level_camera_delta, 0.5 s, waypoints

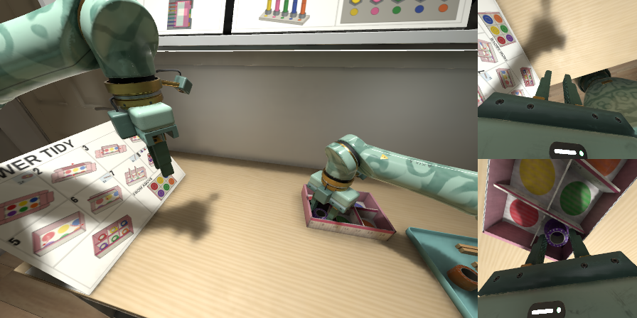R 248 402 311, 0 100 0, 51 0 -86, 44. L -147 182 250, 1 100 1, 69 0 -72, 24. Base. Camera 1237, 0 55 83, 100 0 0

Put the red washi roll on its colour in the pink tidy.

R545439473500500500500 L500500500 B500500500
